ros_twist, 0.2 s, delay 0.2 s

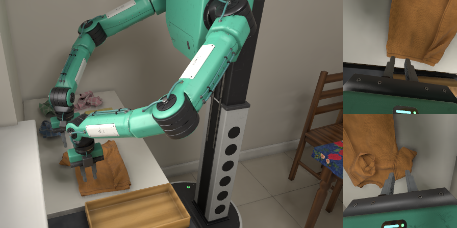R 589 -18 857, -6 0 -100, 100 1 -6, 27. L 552 204 851, -7 0 -100, -100 0 7, 24. Base. Camera 679 1141 1633, -36 -80 -49, -92 38 7

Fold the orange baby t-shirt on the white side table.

right_twist: {linear: {x: 0.041, y: -0.006, z: -0.064}, angular: {x: 0.00, y: 0.00, z: 0.00}}
right_gripper: {position: 0.027}
left_twist: {linear: {x: 0.045, y: -0.007, z: -0.061}, angular: {x: 0.00, y: 0.00, z: 0.00}}
left_gripper: {position: 0.024}
cmd_vel: {linear: {x: 0.000, y: 0.000}, angular: {z: 0.00}}
